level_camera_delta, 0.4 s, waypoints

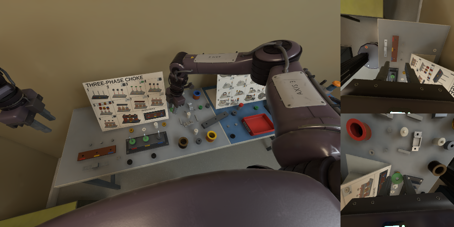R 13 577 431, -13 99 -8, 54 0 -84, 31. L -440 397 230, 0 100 0, -22 0 97, 41. Base. Camera 710, 0 82 57, 100 0 0

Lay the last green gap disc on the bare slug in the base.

R415460366506539484492 L499500500 B500500500
